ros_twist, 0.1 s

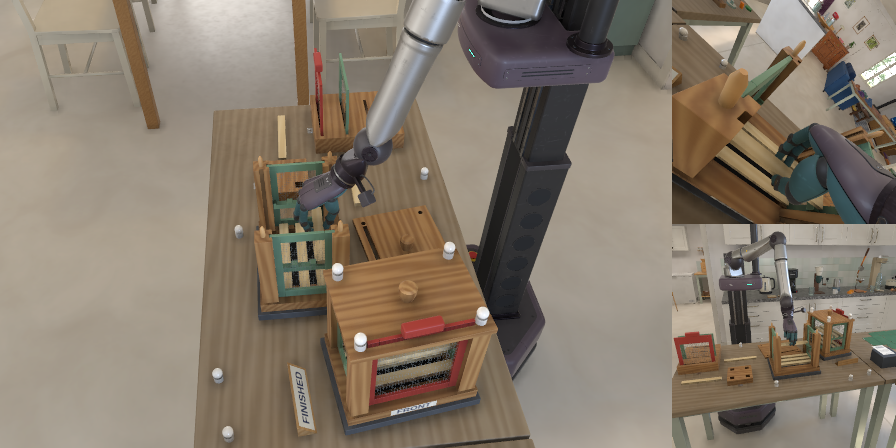R 504 289 966, -1 -8 -100, 100 4 -1, 17, tips 15 30 124, 24 63 125, 5 62 125, -10 43 56, -22 42 51. Base. Camera 555 1204 1915, -7 -69 -72, -100 10 0

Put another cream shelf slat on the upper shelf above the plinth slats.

twist: {linear: {x: -0.003, y: 0.001, z: 0.028}, angular: {x: 0.00, y: 0.00, z: 0.00}}
gripper: {position: 0.023}
thumb: {thumb_x: -0.001, thumb_y: -0.022, thumb_z: 0.002}
index: {index_x: 0.000, index_y: 0.020, index_z: 0.002}
middle: {middle_x: 0.000, middle_y: 0.019, middle_z: 0.002}
ring: {ring_x: 0.000, ring_y: 0.000, ring_z: 0.000}
little: {little_x: 0.000, little_y: 0.000, little_z: 0.000}
cmd_vel: {linear: {x: 0.000, y: 0.000}, angular: {z: 0.00}}
